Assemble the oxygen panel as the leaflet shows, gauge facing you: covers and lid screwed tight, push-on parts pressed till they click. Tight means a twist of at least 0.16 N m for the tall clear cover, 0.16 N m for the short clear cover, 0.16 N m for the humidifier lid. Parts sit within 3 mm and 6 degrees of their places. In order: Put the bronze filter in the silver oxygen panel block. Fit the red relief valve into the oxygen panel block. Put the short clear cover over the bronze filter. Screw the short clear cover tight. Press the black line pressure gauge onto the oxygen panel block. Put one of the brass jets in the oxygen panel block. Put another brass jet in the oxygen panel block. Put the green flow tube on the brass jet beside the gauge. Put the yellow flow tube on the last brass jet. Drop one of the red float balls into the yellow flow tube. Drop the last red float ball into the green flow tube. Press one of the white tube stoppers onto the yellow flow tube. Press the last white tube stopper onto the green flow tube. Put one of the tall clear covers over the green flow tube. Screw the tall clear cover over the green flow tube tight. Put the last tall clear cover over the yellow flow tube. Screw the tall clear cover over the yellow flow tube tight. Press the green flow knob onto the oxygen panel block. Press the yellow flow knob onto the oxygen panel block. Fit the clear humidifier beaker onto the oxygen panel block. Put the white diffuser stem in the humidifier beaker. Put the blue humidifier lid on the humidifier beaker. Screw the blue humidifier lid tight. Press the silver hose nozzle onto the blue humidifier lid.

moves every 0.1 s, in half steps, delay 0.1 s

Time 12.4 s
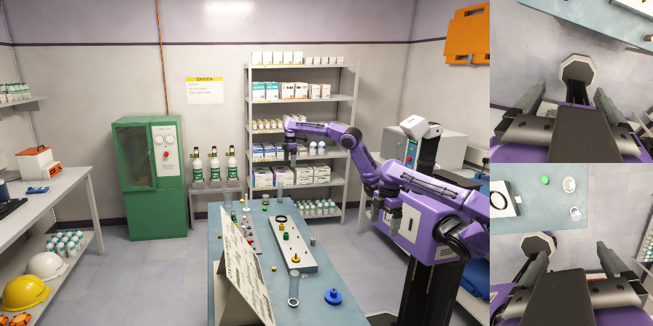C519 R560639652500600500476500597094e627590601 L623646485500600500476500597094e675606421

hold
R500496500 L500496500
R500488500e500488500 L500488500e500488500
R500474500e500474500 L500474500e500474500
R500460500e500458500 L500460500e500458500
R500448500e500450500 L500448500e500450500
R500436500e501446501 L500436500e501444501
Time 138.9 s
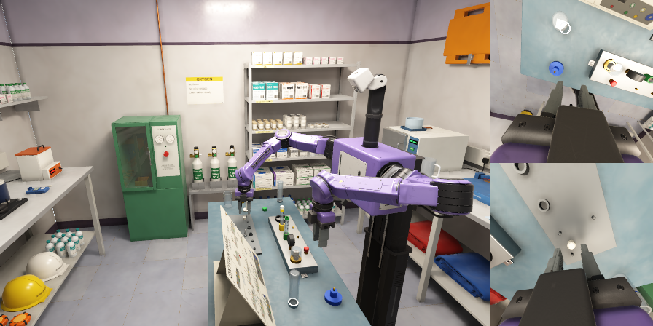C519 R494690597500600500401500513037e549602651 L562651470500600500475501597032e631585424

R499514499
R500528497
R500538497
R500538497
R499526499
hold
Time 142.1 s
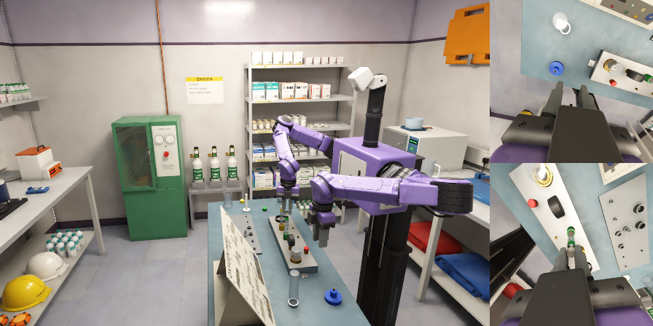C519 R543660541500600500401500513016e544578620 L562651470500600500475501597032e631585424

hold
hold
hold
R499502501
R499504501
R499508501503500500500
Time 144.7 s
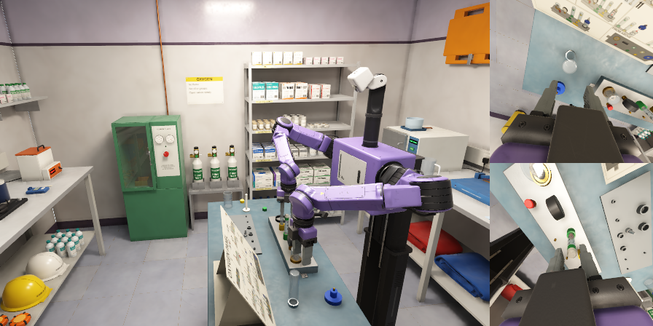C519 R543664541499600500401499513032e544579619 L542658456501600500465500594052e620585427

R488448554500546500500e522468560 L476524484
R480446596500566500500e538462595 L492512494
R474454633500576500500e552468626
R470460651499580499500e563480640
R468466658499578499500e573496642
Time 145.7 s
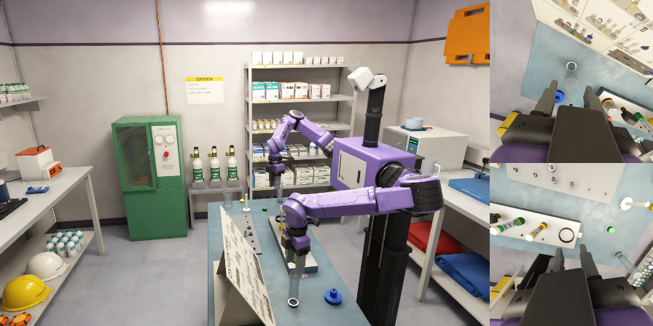C519 R532649591500600499459501591032e569578665 L538662453500600500462500592052e615586429

R491522542503540500500
hold
hold
hold
hold
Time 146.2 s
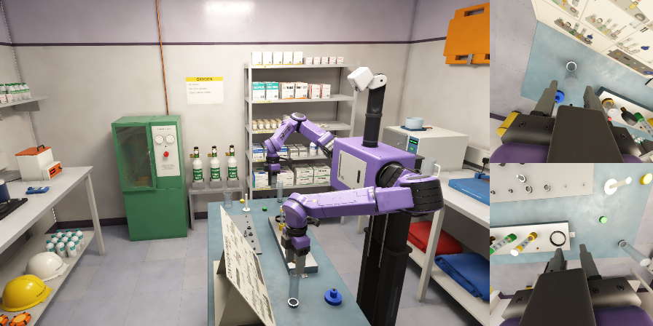C519 R531652596500600500476500597032e571581668 L538663452500600500462500592052e615586429

hold
hold
L500518500
L501536499
L503554500
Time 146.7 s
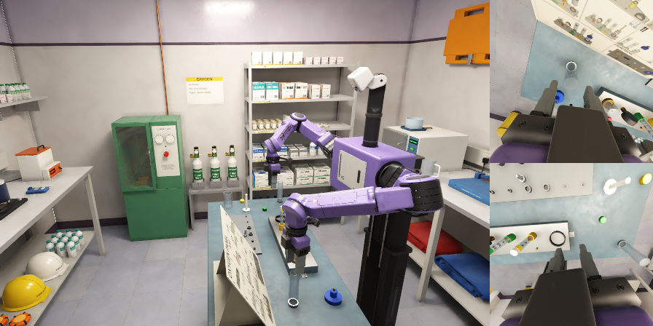C519 R531652596500600500476500597032e571581668 L538665453500600500462500593052e614586429

L503562500501500501500e492524497
L501560501e492526497
L500552500e496524496
L500532500
hold
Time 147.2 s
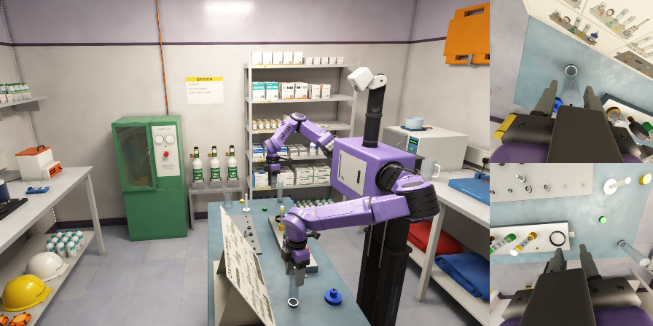C519 R531652596500600500476500597032e571581668 L538676453500600500462500593052e613590428

hold
L501500501500498500460
L500500500500498500460
L500500500500500500462
hold
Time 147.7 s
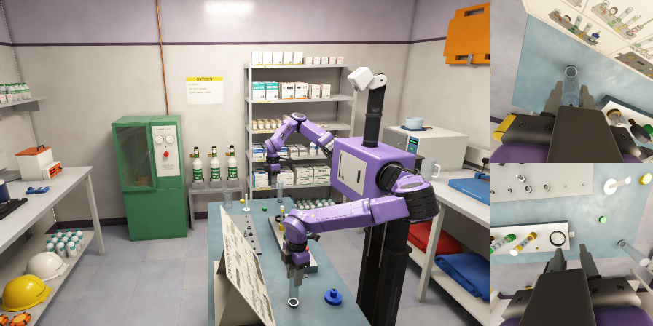C519 R531652596500600500476500597032e571581668 L538677453500600500461500592034e612591428

hold
hold
L501474507500498500500
L501448518500496500500
L503420551500492500500
R501500501 L504410586500490500500e493452518
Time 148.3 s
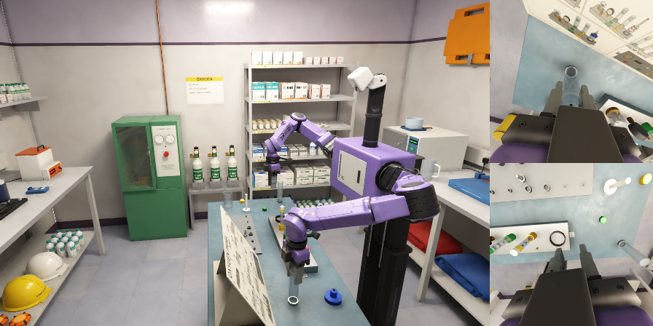C519 R531652596500600500476500597032e571581668 L538674454500600500461500592034e613590428

L506410620500488500500e476448530
L506416637500488500500e466442539
L508424644500490500500e457438551
L508428647500490500500e453436561
L508432650501490499500e450438569
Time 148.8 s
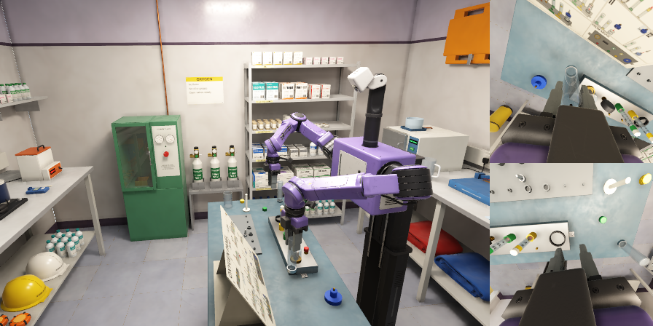C519 R531652596500600500476500597032e571581668 L539656476499600500454500589034e609578434

L508432650501490499500e449440576
L508436653501490499500e451440585
L508438653500490500500e453444592
L508440656500490500500e457448599
L508444653501490501500e460454604
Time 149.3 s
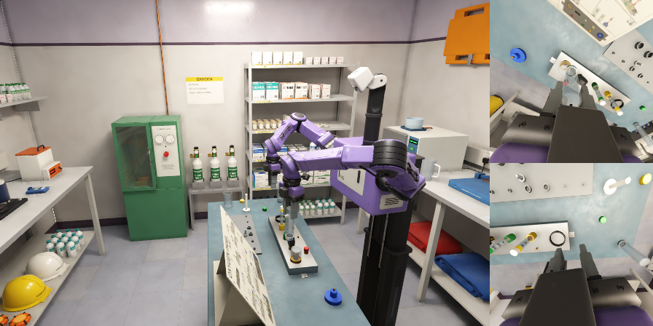C519 R531652596500600500476500597032e571581668 L541642507500600499447501585034e598565451

L506452649503488500500e466462604
L508464636503488500500e470472600
L507488603503490500500e476486578
L504508566501492501500e480498551
L500516531e487504524
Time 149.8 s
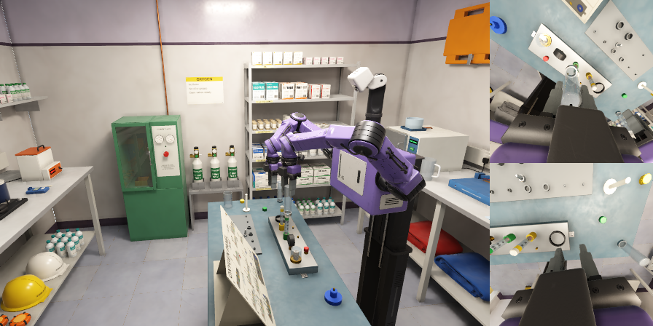C519 R531652596500600500476500597032e571581668 L542633536500600499441501581034e591557472

hold
hold
hold
hold
hold
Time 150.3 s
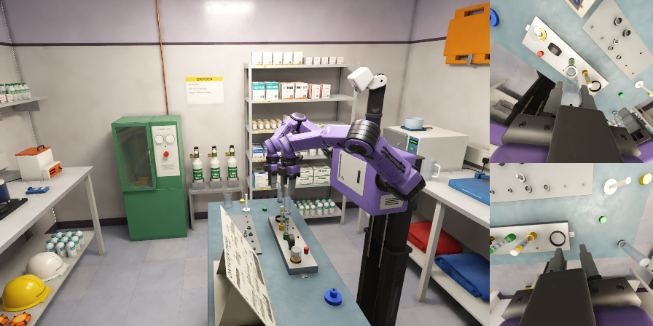C519 R531652596500600500476500597032e571581668 L542635540499600500439500579034e590558475

L500520503
L501542504501500499500
L503566503
L501576501e475528503
L500582500e473532504
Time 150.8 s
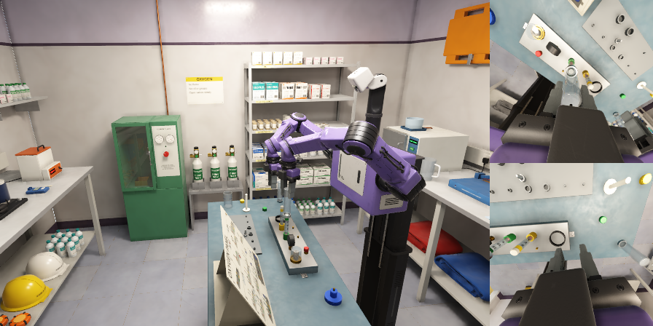C519 R531652596500600500476500597032e571581668 L542640541500600500439500579034e588560475

L500582500e472534506
L501576499500500500500e476530507
L501562499e479526507
L501540499
hold
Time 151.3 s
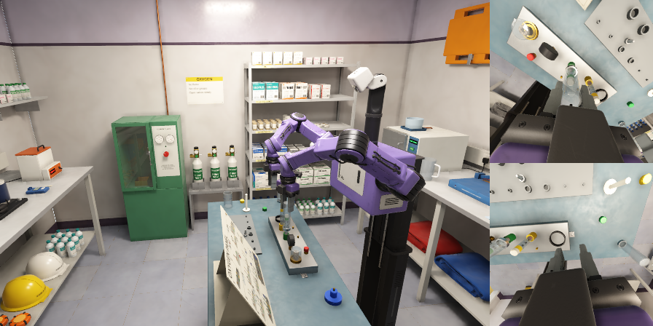C519 R531652596500600500476500597032e571581668 L542657541501600500439500579034e583566477

L500504500
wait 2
L500500500
L499504499
L499508499
L500510497
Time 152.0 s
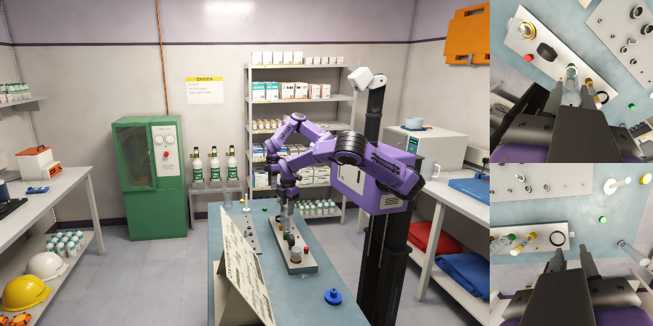C519 R531652596500600500476500597032e571581668 L542660541500600500439500579034e582567477

L501512499
L501514499
L500516500
L500516500
L500514500
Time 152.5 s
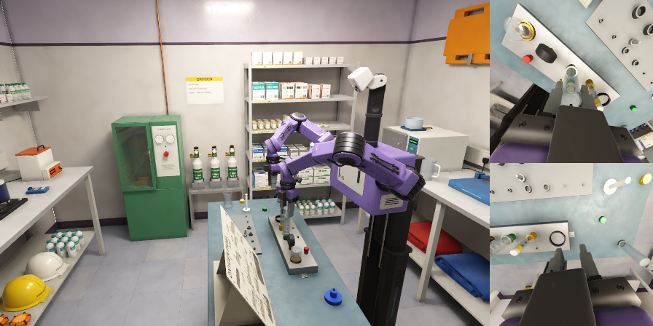C519 R531652596500600500476500597032e571581668 L542663541500600500439500579034e581568477

L500514500
L500514500
L500514500
L500514500
L500510500
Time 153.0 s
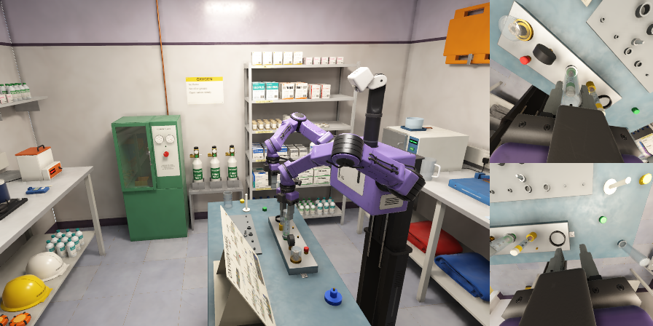C519 R531652596500600500476500597032e571581668 L542666541500600500439500579034e580570478

hold
L500500500
hold
hold
hold
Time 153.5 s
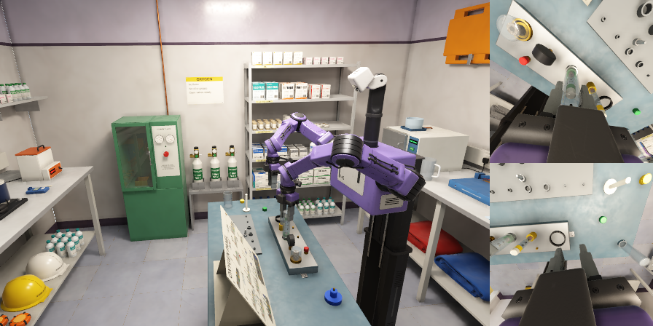C519 R531652596500600500476500597032e571581668 L542667540500600500439500579033e580570478

hold
hold
L500500500500544500500
L500500500500590500500e489532474
L500500500500628500500e485548462
L500500500500638500500
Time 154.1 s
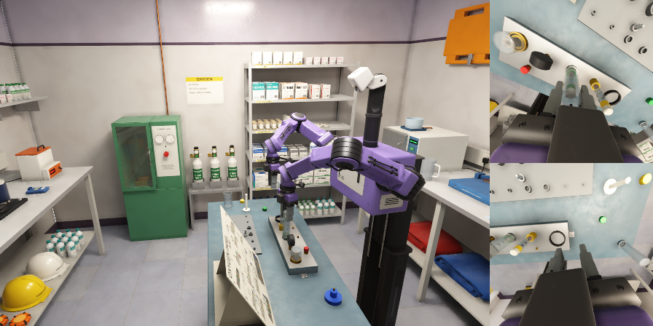C519 R531652596500600500476500597032e571581668 L542667540500600500474500597033e579573475

L501500501500640500500e486558463
L501500501500640500500
L501500501500640500500e489560469
L501500501500640500500
L501500501500642500500e493552476
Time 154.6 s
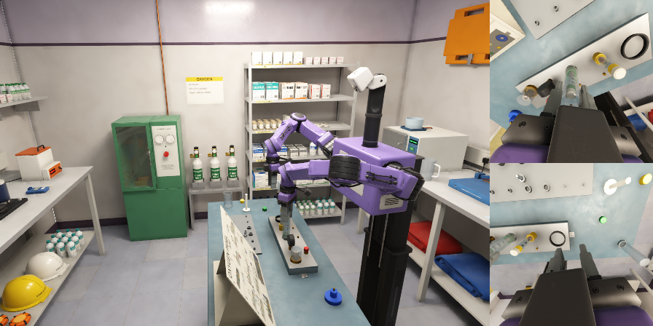C519 R531652596500600500476500597032e571581668 L542667540500600500569500573033e576585468

L501500501500642500500
L501500501500640500500e496554479
L500500500500640500500
L500500500501640499500e497556483
L501500499501640499500
